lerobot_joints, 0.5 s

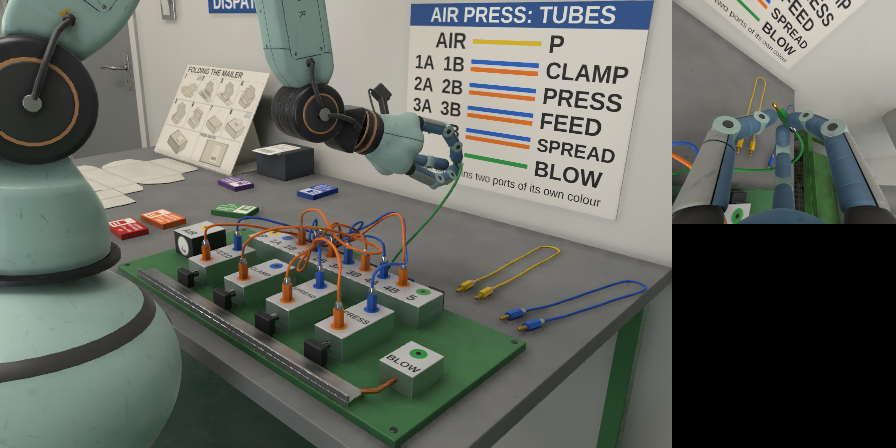R joints 27 25 141 1 -60 77, 459 -258 197, 81 -46 -37, -38 -89 26, 11, tips 0 -17 147, 9 7 145, -10 4 145. Torso joints 292. Base. Camera -350 -575 406, 79 51 -34, 54 -84 0
{"j1.pos": 27.3, "j2.pos": 25.2, "j3.pos": 140.9, "j4.pos": 1.0, "j5.pos": -60.1, "j6.pos": 76.9, "grip.pos": 8, "thumb_x.pos": 0.0, "thumb_y.pos": -17.4, "thumb_z.pos": 146.6, "index_x.pos": 9.0, "index_y.pos": 6.9, "index_z.pos": 145.2, "middle_x.pos": -10.3, "middle_y.pos": 4.5, "middle_z.pos": 145.3, "t1.pos": 292.3, "forward.pos": 0.0, "left.pos": 0.0, "turn_left.pos": 0.0}

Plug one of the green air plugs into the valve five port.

{"j1.pos": 39.1, "j2.pos": 25.8, "j3.pos": 142.5, "j4.pos": -23.1, "j5.pos": -63.9, "j6.pos": 66.4, "grip.pos": 0, "thumb_x.pos": 0.0, "thumb_y.pos": -17.4, "thumb_z.pos": 146.6, "index_x.pos": -1.3, "index_y.pos": 4.6, "index_z.pos": 140.2, "middle_x.pos": 0.4, "middle_y.pos": 3.6, "middle_z.pos": 140.1, "t1.pos": 292.3, "forward.pos": 0.0, "left.pos": 0.2, "turn_left.pos": 0.0}
